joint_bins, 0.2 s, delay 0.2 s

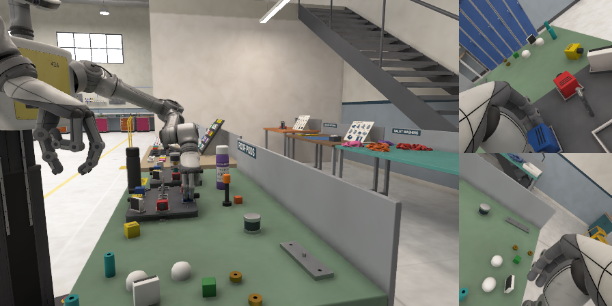R joints 36 87 -42 122 67 -49 32, 594 -393 259, 1 1 -100, 94 34 1, 28, tips 15 29 134, 25 73 136, 7 72 135, -11 43 71. L joints 45 54 -71 113 54 -41 11, 569 132 58, 0 -1 -100, -48 87 -1, 34, tips 14 -23 134, 26 -73 135, 7 -74 135, -11 -46 60. Torso joints 764. Base. Camera 982 -786 349, -27 95 -15, 96 27 -1

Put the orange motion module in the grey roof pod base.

128 128 128 128 128 128 128 69 128 128 128 128 128 128 128 128 128 128 128 128 134 133 130 134 136 123 129 114 128 129 128 128 127 128 128 127 128 128 129 131 128 128 128 128
